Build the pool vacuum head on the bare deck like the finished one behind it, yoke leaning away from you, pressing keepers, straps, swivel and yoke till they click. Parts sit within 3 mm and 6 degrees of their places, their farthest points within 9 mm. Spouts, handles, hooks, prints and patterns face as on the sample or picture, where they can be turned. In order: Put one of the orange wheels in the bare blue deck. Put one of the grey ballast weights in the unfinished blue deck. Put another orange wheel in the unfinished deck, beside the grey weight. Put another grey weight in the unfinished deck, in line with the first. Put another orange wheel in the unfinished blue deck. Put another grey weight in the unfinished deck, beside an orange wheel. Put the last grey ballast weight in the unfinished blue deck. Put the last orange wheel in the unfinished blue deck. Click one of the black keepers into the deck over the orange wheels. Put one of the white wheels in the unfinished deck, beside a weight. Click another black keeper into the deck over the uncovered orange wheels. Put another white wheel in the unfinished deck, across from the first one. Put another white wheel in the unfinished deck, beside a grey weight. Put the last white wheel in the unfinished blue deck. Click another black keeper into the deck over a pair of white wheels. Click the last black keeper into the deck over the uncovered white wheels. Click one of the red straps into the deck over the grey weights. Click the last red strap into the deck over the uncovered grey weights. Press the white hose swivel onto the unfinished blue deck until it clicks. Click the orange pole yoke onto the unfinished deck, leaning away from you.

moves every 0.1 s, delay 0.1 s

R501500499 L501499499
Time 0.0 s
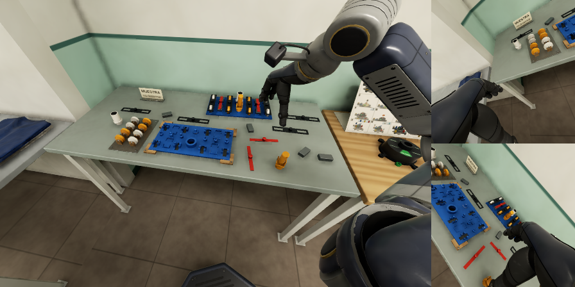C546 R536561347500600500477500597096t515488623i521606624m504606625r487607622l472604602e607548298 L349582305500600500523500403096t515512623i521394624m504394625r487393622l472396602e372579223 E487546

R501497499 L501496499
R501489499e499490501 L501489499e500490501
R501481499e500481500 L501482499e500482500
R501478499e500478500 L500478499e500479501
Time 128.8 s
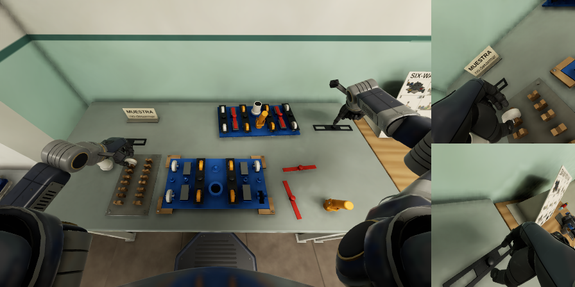C555 R641634382500600500586500551028t515517625i515577626m507543574r490540566l478539559e609564292 L412634330500600500496500400025t515475624i521436626m504433625r487437622l472431609e380591232 E500555

Lt500497500i500506499m500504500r501506500l500506500
L500501499t500496500i500505500m500505500r501506500l500506500
Lt500496500i500499500m500505500r500506500l500506500
Lt500496500i500498500m500505500l500506500
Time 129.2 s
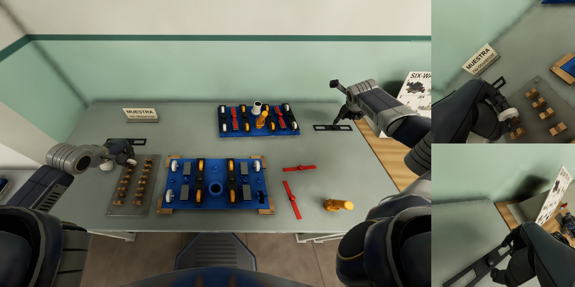C555 R641634382500600500586500551028t515517625i515577626m507543574r490540566l478539559e609564291 L412637330500600500496500400017t515472624i521441625m504438625r488443622l472438609e381592231 E500555

Lt500496500m500505500r500503499l500506500
Lt500496500m499500500
Lt500496499i500502499m500501499r500498500l501500500
L500499499t501489497i499507498m500504498
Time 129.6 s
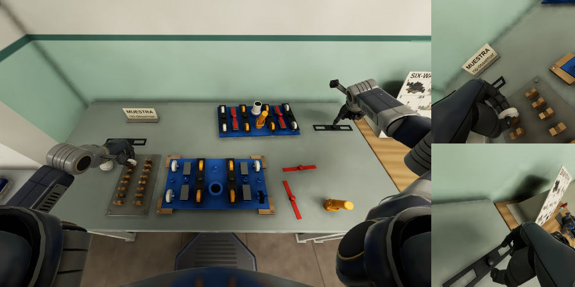C555 R641634382500600500586500551028t515517625i515577626m507543574r490540566l478539559e609564291 L412637330500600500496500400012t515468624i521440625m504442626r488449621l472446610e381592231 E500555

L499494499t502482494i499511497m501507497
L500487499t502481493i499511497m500507497
L505477498500502500500t502480493i500512496m500508497r500501500l500501500
L513469496500505500500t501481493m500509497r500502500e489483509
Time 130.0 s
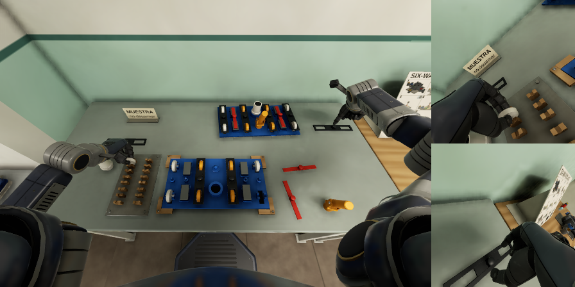C555 R641634382500600500586500551028t515517625i515577626m507543574r490540566l478539559e609564291 L412634330500600500496500400009t516465624i521441625m504442625r487447622l473445610e380591231 E500555

L529470491500510500500e489483512
L545475486500516500500
L555484484501520500500
L559493483501521500500
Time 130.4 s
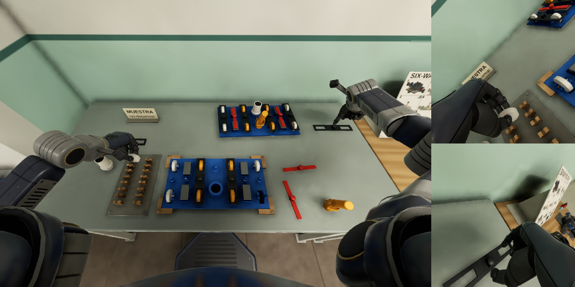C555 R641634382500600500586500551028t515517625i515577626m507543574r490540566l478539559e609564292 L421623328500600500485500401008t515465624i522441625m503442626r487448622l473446610e376585236 E500555

L560498483500521499500e499501534
L560499483500522499500
L560500483500522500500
L560500482500521499500
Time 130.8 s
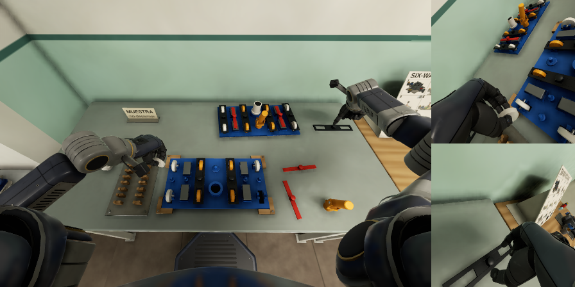C555 R641634382500600500586500551028t515517625i515577626m507543574r490540566l478539559e609564292 L451620320500600501450501413008t515465624i522441625m503442626r487448622l473446610e376586251 E500555

L559500482500521499500
L559500483500522499500e524504558
L560500483501522499500e531502559
L560500482501521499500e539502557
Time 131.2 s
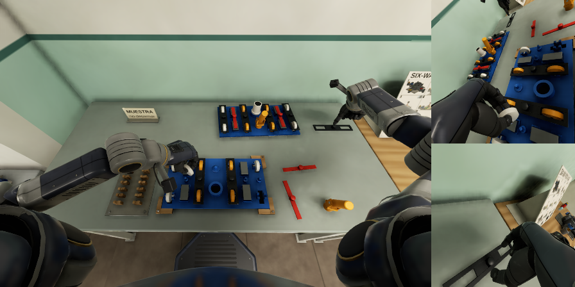C555 R641634382500600500586500551028t515517625i515577626m507543574r490540566l478539559e609564291 L477620312500600501424501435008t515465624i522441625m503442626r487449622l473446610e384588275 E500555

L560500482500521499500e545502553
L560500483500522499500e550500548
L560500482500522499500e553497542
L559500482500521499500e555495535
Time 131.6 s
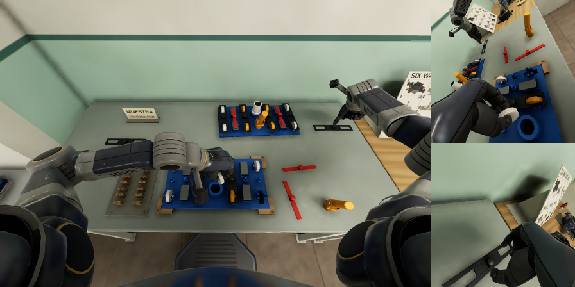C555 R641634382500600500586500551028t515517625i515577626m507543574r490540566l478539559e609564291 L504621305501600501407501463008t515465624i522441625m503442626r487449622l473446610e403589299 E500555

L558504483500521498500e555497526
L555508484500520498500m501509495e552498519
L543515487500516499500e540501510
L529520492500511499500e526506502
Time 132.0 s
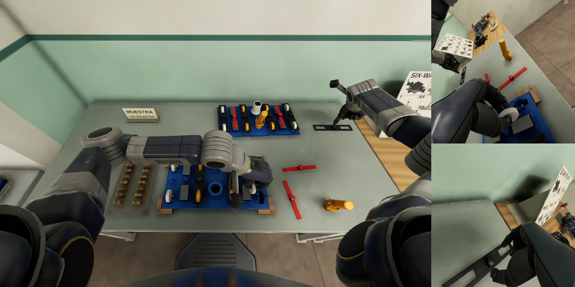C555 R640634382500600500586500551028t515517625i515577626m507543574r490540566l478539559e609564291 L530623298502600500400502494008t515465624i522441625m504443626r487449622l473446610e428587312 E500555

L513519496e511508498
L502513498501501499500
L498507500501500499500
L499502500
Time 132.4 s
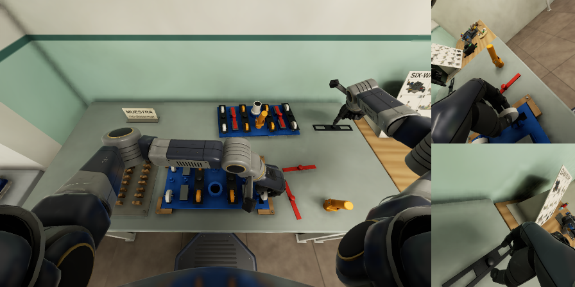C555 R640634382500600500586500551028t515517625i515577626m507543574r490540566l478539559e608564291 L538630296502600500400502504008t516466624i522442625m504443626r487449622l473446610e435589312 E500555

hold
hold
L499499499
L498499499500501499500
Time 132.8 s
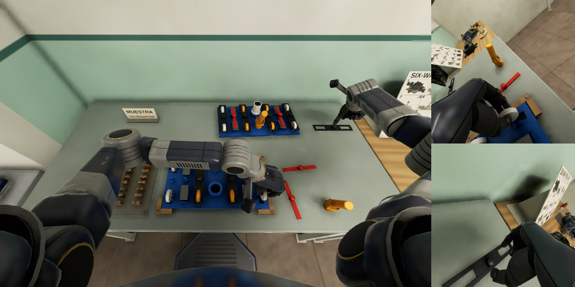C555 R640634382500600500586500551028t515517625i515577626m507543574r490540566l478539559e609564291 L538631296503600500400503504008t516466624i522442625m504443626r487449622l473446610e435590312 E500555

L498499499500501498500
L498502499
L499504499
L499505499
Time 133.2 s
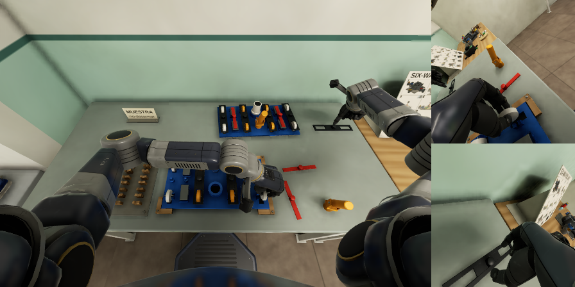C555 R640634382500600500586500551028t515517625i515577626m507543574r490540566l478539559e609564291 L538632296504600500400504505008t516466624i522442625m504443626r487449622l473446610e434591311 E500555

L499505498
L499505499
L499505499
L499504499
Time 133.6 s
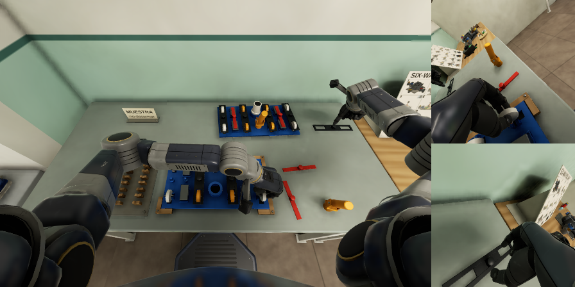C555 R640634382500600500586500551028t515517625i515577626m507543574r490540566l478539559e609564291 L538634296504600500400504505008t516466624i522442625m504443626r487449622l473446610e433592311 E500555

L499504499
L499505500
L499505500
L499505499
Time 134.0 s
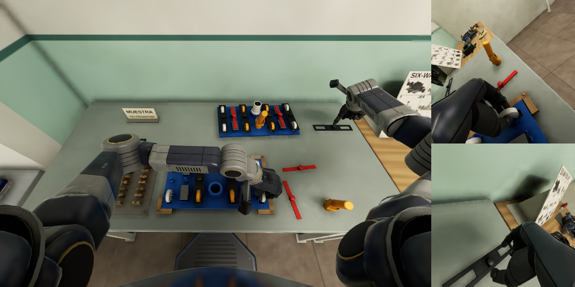C555 R640634382500600500586500551028t515517625i515577626m507543574r490540566l478539559e609564291 L538636296504600500400504505008t516466624i522442625m504443626r487449622l473446610e433593310 E500555

L499504498
L499502499
hold
L499500499
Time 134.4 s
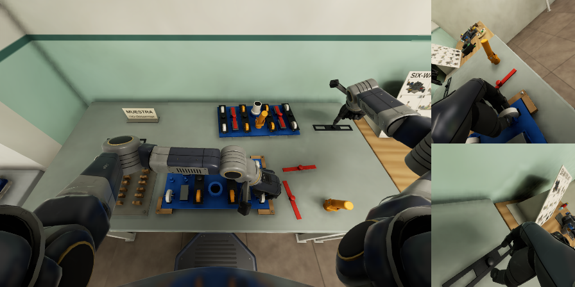C555 R640634382500600500586500551028t515517625i515577626m507543574r490540566l478539559e609564291 L538638296504600500400504505008t516465624i522442625m504443626r487449622l473446610e433594309 E500555

Lt500481493
Rt500505500i500495500 Lt500486495i499509497m501507497
R498501499t500506500i500494500 L499499499t500495499i500503499m500502499
R498504498i500494500 L499498499t500501500i500499500m500499500r500499500l500499500
R497508498500501500500t500505500i500493500 Lt500502500i500498500m500498500r500497500l500497500
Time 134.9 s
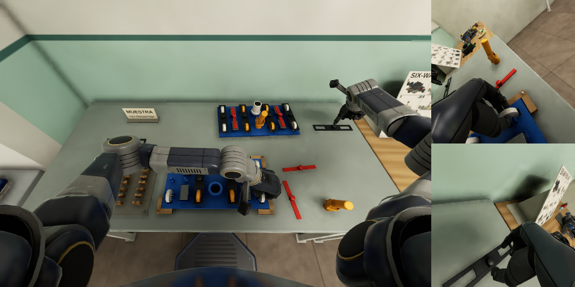C555 R640635382500600500586500551022t515520625i515573626m507543574r490540566l478539559e609564291 L538638296504600500400504505009t515466624i521441626m504442626r487449622l473446610e433594310 E500555

R497511498t500505500i500493500 L499498499t500503500i500497500m500497500r500496500l500496500
R498513499t500505500i500493500 L499494499t500503500i500496500m500496500r500495500l500495500
R499514498t500505500i500493500 L498488500t500511500i500489500m500488500r500486500l500487500
R499511498t500506500i501493500 L491481503500496500500t500518500i500482500m500481500r500475500l500478500
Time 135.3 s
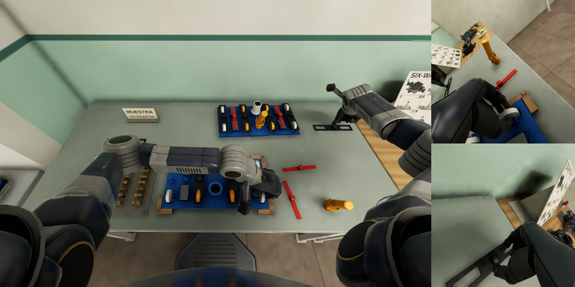C555 R640640382500600500587500550013t515526625i515565626m507543574r490540566l478539559e608567292 L538637296504600500400504505016t515470624i522438626m504438626r487444622l473442610e433593310 E500555

R499508499t500505500i501493500 L480477507500490500500t500524500i500477500m500482500r500471500l500472499e483492501
R498504499i500498499 L465481513500482500500t500526500i499475500m500478500r500471499l499473496e468496494
Rt501506498i501494498m500500499r500500499 L453488519500475500500t500525499i499475499m500474500r500474500l500478493e457504484
Rt500508497i501492497m500500497r500500497l501500498 L447494522500472500500t500517498i500483498m500478499r500482500l500486494e453508476
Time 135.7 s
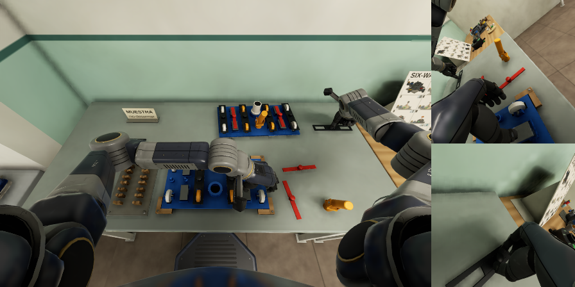C555 R640644382500600500587500550007t515530625i516559626m507543574r490540566l478539559e606569293 L529628300504600501401504489066t515495625i521412626m504416626r487412622l472410609e425591309 E500555

L445498523499471501500i500492498r500490499l500492496
Rm500500497r500500497l501500497 L445500524499471501500r500497499
R500498499t501507499m500500497r500500497 L445500524500471501500
R499494498m500500497r500500497l500500498 L444500523500471501500e467504464
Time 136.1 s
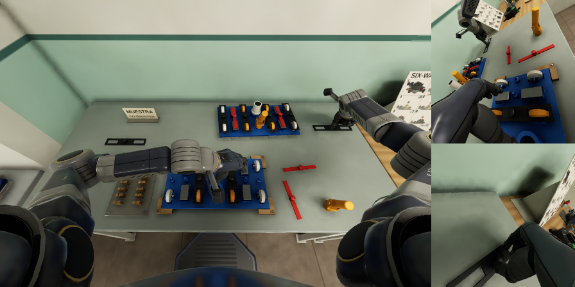C555 R640644382500600500587500550006t515530624i516559626m507543571r490540563l479539557e607570292 L506627310504600501415504448096t515512623i521397625m504394625r487393621l472396602e405595296 E500555

R499487498m500500497r500501497l500500498 L444500523499471501500e471501465
R497477497500499500500 L444500523499471501500e476502466
R492469494500497500500t501507498m500500497l500501498 L444501523500471501500e482503467
R480465486500491500500e518475478 L444501524500471501500e486502471
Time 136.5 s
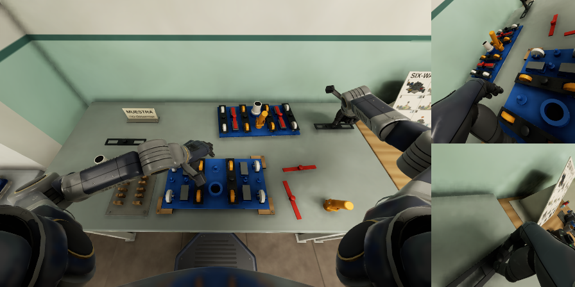C555 R639639381500600500586500550006t515530625i516559626m507543568r490541560l479540554e609567291 L482627321503600502446503416096t515512623i521397625m504394625r487393621l472396602e392597279 E500555

R468466477500486500500m500501498r500501499l500501499 L445500524499471501500e490501476
R458476470500482500500 L445500523499471501500e493502481
R452486467500479500500 L445500523500471501500e496502485
R450494466500478501500 L445500524500471501500e497502490
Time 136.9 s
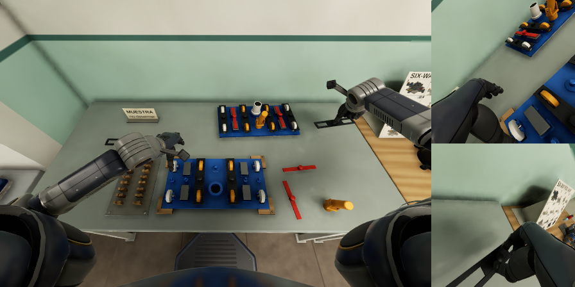C555 R627626373501600500575499566006t515530625i516559626m507544565r490541559l478541553e618556278 L457627332501600501488502401096t515512623i521397625m504394625r487393621l472396602e386598267 E500555

R450498466500478501500 L445500524499471501500e498500496
R449500465499478501500 L445500524499471500500
R449500465499477500500 L445500524500471500500
R449500466500477500500e504496479 L445500524500472501500e500497508
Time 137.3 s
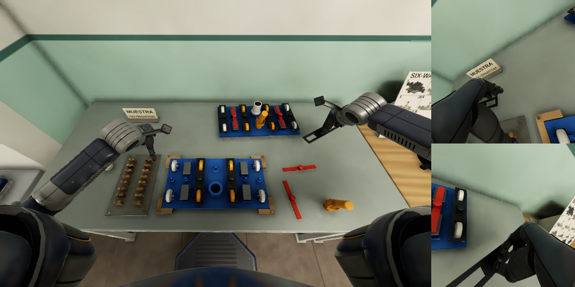C555 R605624358500600500549500587006t515530625i516559626m507544565r490542558l478541553e622553264 L433627342501600500532500405096t515512623i521397625m504394625r487393621l472396602e386599264 E500555

R450500466500478501500e503495483 L446501523500472501500e500493513
R450500465499478501500e502496486 L446502523500472500500e501494515
R449500465500477501500e501497489 L449505522500473500500e503495516
R450499466500478501500e501497493 L458510518500477501500e504496515
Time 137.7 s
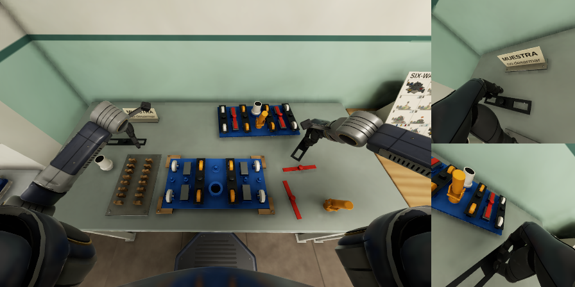C555 R586624345501600500522500598006t515530625i516559626m507544565r490542558l478541553e624551255 L411628352500600500565500424096t515512623i521397625m504394625r487393621l472396602e386597269 E500555

R451500466500478500500e500498498 L469513514500483501500
R450500466500478500500 L482513508501490500500
R451500466499478501500 L492511503501496500500
R452503466499478501500 L498506500
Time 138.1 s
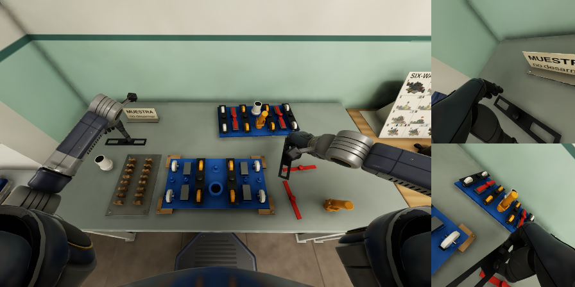C555 R561625328501600501483499599006t515530625i516559626m507544565r490542558l478541553e624551253 L394633360501600500586499449096t515512623i521397625m504394625r487393621l472396602e388596273 E500555

R455505468500480500500e497510519
R463510474500484500500e497514520 Le500500501
R473514481500488501500
R486514490
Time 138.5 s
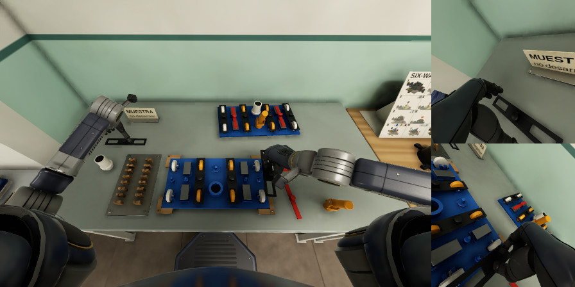C555 R542627314501600500455500589006t515530625i516559626m507544565r490542558l478541553e624555260 L393635360501600500587499450096t515512623i521396625m504394625r487393621l472396602e388597274 E500555

R496511496500498500500
R501506499
hold
L500500499
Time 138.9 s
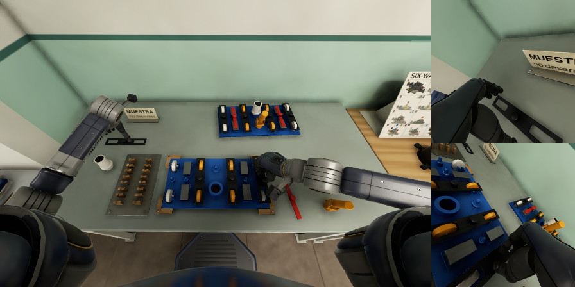C555 R538632312500600500450500586006t515530625i516559626m507544565r490542558l478541553e623561262 L393635360501600500587499450096t515512623i521396625m504394625r487393621l472396602e388597273 E500555

hold
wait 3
R501500499 L501499499
hold
hold
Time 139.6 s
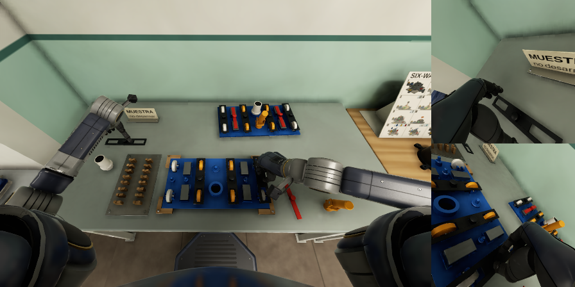C555 R538632312500600500450500587006t515530625i516559626m507544565r490542558l478541553e623561261 L393635360501600500587499450096t515512623i521396625m504394625r487393621l472396602e388597273 E500555

hold
L500499499
Li499498499m500507500r500501501
Li497498499m500533494r500522501l501508504
Li496498499m501555473r501553486l503537506
Li496497499m502550457r502559460l507561486
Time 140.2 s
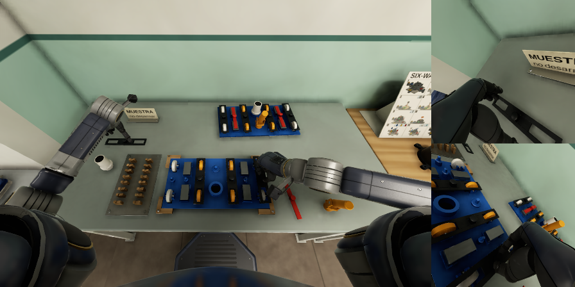C555 R538632312500600500450500587006t515530625i516559626m507544565r490542558l478541553e623561261 L393635360501600500586499450095t515512623i520397625m504407625r487400623l472398603e388597273 E500555

Li497498499m502526462r502538448l506552460
Lr502514465l504524455
Lm500502493r501502487l500503475
Lm500500495r501500498l500500492
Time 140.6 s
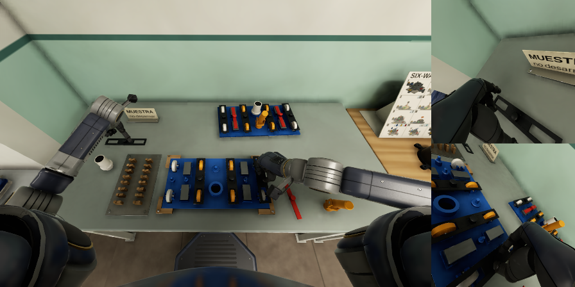C555 R538632312500600500450500587006t515530625i516559626m507544565r490542558l478541553e623561261 L393635360501600500586499450072t515512623i515394624m506456579r490460571l479461566e388597273 E500555

Lm500500496r500499495l501500496
Lt500494502i500502501
R499499499500501500500 L500499499t500484502i500510502
R498500500500502500500 L500498499t500484501i500511502l500500499
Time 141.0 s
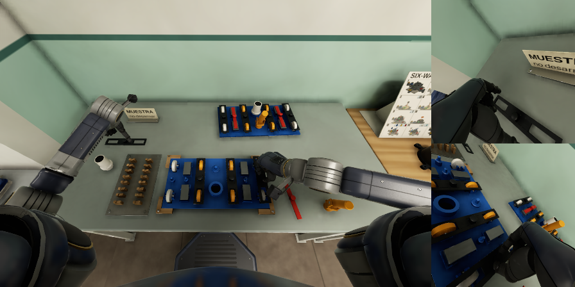C555 R538632312500600500450500587006t515530625i516559626m507544565r490542558l478541553e623561261 L393635360501600500586499450067t515509624i515396624m506456575r490460566l479461560e388597273 E500555

R499502500 Li500513501
R500504499 Lt500492499i500511499
R500504499501500500500 Lt500488500i500510500
R500505499 Lt500493500i500511500
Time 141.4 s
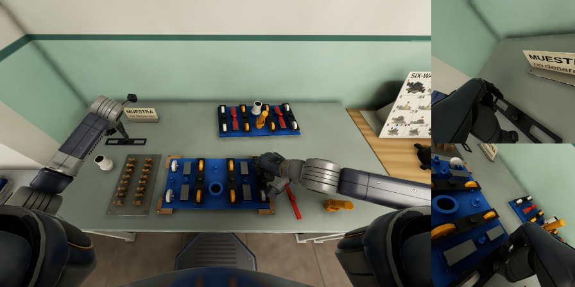C555 R538633312500600500451500587006t515530625i516559626m507544565r490542558l478541553e623563262 L393634360501600500586499450042t515492624i515413625m506456575r490460566l479461560e388597273 E500555

R500505498 Lt500496500i500505500
R500505499 Lt500498500i500504500
R500505499 Lt500498500i500503500
R500505499 Lt500501500i500502500
